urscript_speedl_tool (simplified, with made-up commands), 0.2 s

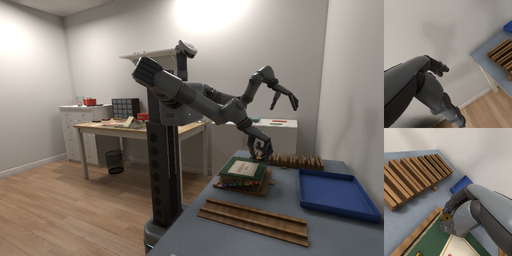R 266 276 777, -1 100 1, 98 1 -21, 17, tips 17 31 123, 25 63 125, 6 65 125, -14 43 56. L 503 116 1097, 0 100 0, -89 0 46, 96, tips 17 13 122, 29 -106 123, 6 -107 125, -18 -107 121. Base. Camera 348, -1 19 98, 100 3 0

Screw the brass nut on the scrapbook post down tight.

right: speedl(in_tool([0.001, 0.001, 0.004, 0.03, -0.02, 1.79]), a=5)
right: rq_move(250)
right: set_thumb([0.000, 0.000, 0.000])
right: set_index([0.000, 0.000, 0.000])
right: set_middle([0.000, 0.000, 0.000])
right: set_ring([0.000, 0.000, 0.000])
left: speedl(in_tool([0.000, 0.000, 0.000, 0.00, 0.00, 0.00]), a=5)
left: rq_move(0)
left: set_thumb([0.000, 0.000, 0.000])
left: set_index([0.000, 0.000, 0.000])
left: set_middle([0.000, 0.000, 0.000])
left: set_ring([0.000, 0.000, 0.000])
set_base([0.000, 0.000, 0.00])
